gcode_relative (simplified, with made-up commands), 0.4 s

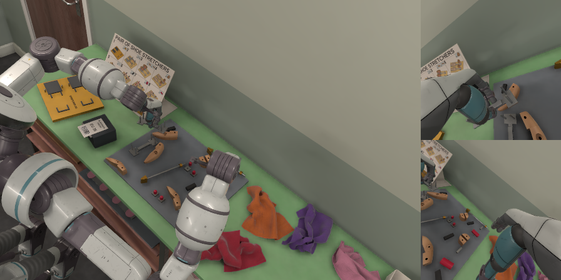R 467 -671 257, 0 0 -100, 100 0 0, 119, tips 21 -14 152, 30 130 154, 6 130 155. L 674 -230 124, -1 0 -100, -100 -8 1, 8, tips 21 -42 153, 33 -70 154, 9 -70 154. Base. Camera -287 -864 1303, 64 23 -74, 46 -88 13

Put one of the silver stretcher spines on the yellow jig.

T2 G91 G1 X10.9 Y92.3 Z-9.2 A-0.1 B0.3 C-7.3 S0.4
